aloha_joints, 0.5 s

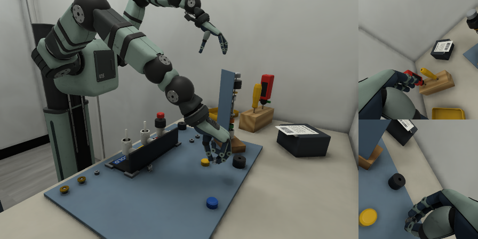R joints 125 19 0 76 -3 -13 -22, 654 -317 66, 0 0 -100, 100 7 0, 8, tips 13 29 105, 20 48 106, 6 50 106, -8 34 51. L joints 159 4 27 87 30 -34 -6, 572 114 318, 0 0 -100, -100 0 0, 81, tips 13 10 103, 18 -89 104, 3 -89 105, -11 -90 102. Torso joints 651. Base. Camera 691 -817 352, -25 91 -34, 96 27 2
[2.768, 0.069, 0.470, 1.522, 0.527, -0.592, -0.108, 1.00, 0.013, 0.010, 0.103, 0.018, -0.089, 0.104, 0.003, -0.089, 0.105, -0.011, -0.090, 0.102, 2.177, 0.332, 0.008, 1.321, -0.049, -0.222, -0.377, 0.10, 0.013, 0.029, 0.105, 0.020, 0.048, 0.106, 0.006, 0.050, 0.106, -0.008, 0.034, 0.051, 0.651, 0.000, 0.000, 0.000]

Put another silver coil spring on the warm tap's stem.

[2.767, 0.068, 0.469, 1.520, 0.527, -0.592, -0.109, 1.00, 0.013, 0.010, 0.103, 0.018, -0.089, 0.104, 0.003, -0.089, 0.105, -0.011, -0.090, 0.102, 2.612, 0.314, -0.068, 1.899, 0.038, -0.054, -0.335, 0.00, 0.013, 0.032, 0.104, 0.019, 0.046, 0.105, 0.005, 0.049, 0.105, -0.008, 0.035, 0.051, 0.651, 0.000, 0.000, 0.000]
